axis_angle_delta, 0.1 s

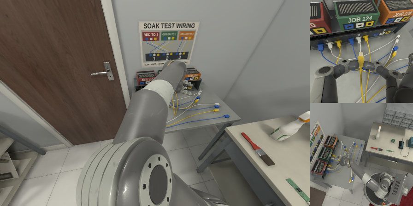R 633 256 150, 63 4 -77, 16 -98 7, 10, tips 0 -18 157, 30 126 155, 0 15 159, -30 126 156. Base. Head 17 41. Camera 37 207 558, 71 20 -67, 28 -96 1

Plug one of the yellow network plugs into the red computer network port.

position: 0.5 4.4 -0.2; rotation: 0.12 -0.02 0.99 5.0; gripper: 0.0; thumb: 0.0 1.7 -1.0; index: 0.0 0.0 0.0; middle: 0.0 -2.8 -1.8; ring: 0.0 0.0 -0.1
base: 0.0 0.0 0.0
